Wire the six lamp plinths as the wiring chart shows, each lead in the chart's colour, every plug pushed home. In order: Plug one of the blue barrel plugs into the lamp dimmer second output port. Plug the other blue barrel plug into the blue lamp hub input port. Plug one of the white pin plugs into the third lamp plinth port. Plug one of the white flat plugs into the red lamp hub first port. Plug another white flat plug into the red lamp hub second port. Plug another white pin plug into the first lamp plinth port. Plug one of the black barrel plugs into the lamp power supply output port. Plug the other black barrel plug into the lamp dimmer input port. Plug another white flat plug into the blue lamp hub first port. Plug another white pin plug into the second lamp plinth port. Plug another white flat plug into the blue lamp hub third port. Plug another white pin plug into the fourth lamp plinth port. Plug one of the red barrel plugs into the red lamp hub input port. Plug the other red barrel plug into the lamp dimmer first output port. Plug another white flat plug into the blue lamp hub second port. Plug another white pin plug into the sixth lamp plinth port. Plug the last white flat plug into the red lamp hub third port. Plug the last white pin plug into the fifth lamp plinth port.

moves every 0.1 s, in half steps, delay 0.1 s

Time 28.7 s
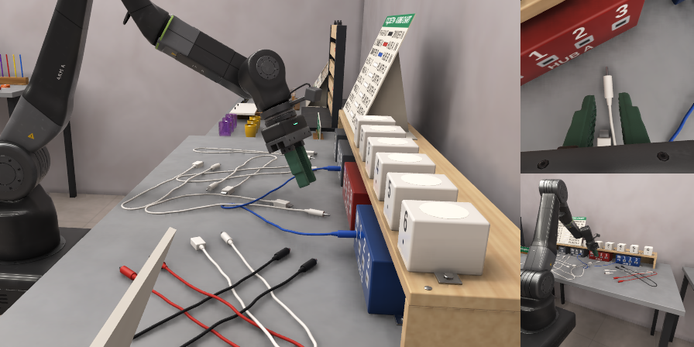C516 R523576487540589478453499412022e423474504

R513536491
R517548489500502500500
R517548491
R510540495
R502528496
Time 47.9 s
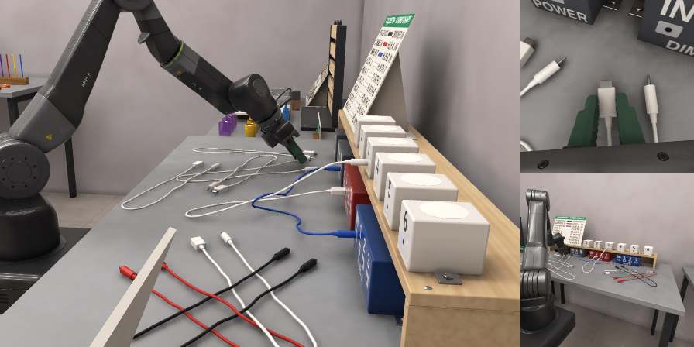C516 R527584573559578522536500407017e425482532

R496478498
hold
R498498498
hold
hold
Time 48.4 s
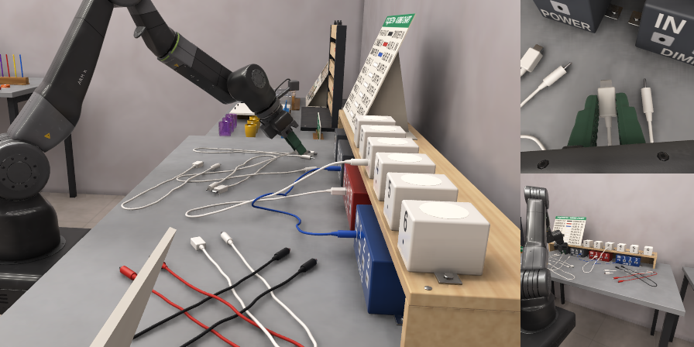C516 R527580573559578522536500407017e424481531

R495496476500504500500
R491492447500508500500
R486488417502512500500
R481488395500516500500
R480486383500518500500
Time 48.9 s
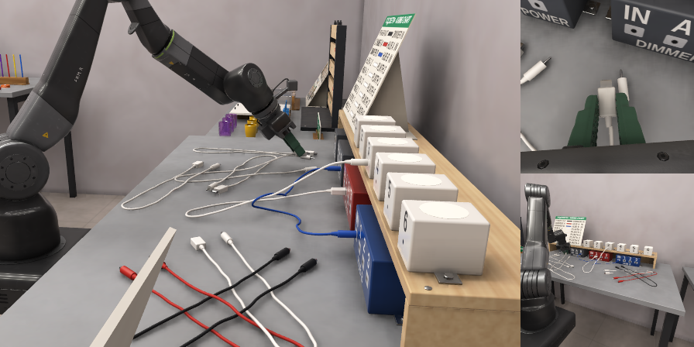C516 R524579556560578517528500404017e420476523

R478484379500520500500
R478484377500520500500
R480486377500520500500
R480486377498520500500
R480486377498520500500
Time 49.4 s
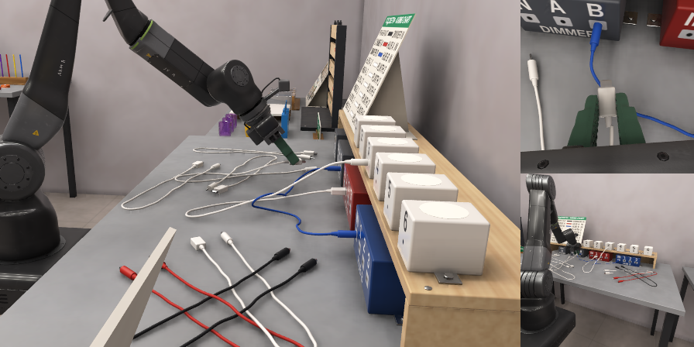C516 R519576525563578508511501401017e412470510

R482486377500520500500
R488490377500520500500
R508500388498516500500
R533512404498512500500
R562526431500508500500
